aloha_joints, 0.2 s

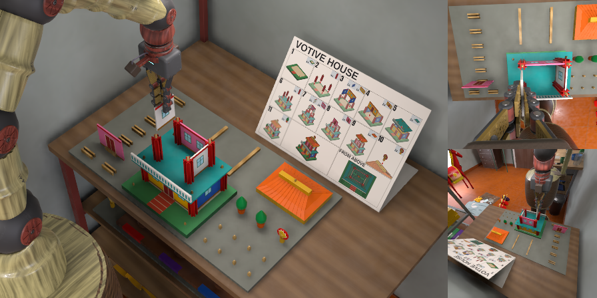R joints -9 5 31 98 0 47 12, 541 81 278, 0 0 -100, -6 -100 0, 3. Torso joints 257. Base. Camera -306 -777 1461, 52 41 -75, 62 -78 0
[-0.153, 0.082, 0.535, 1.706, 0.005, 0.814, 0.205, 0.02, 0.257, 0.000, 0.000, 0.000]

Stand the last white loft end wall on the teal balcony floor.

[-0.152, 0.089, 0.544, 1.709, 0.003, 0.791, 0.209, 0.00, 0.257, 0.000, 0.000, 0.000]
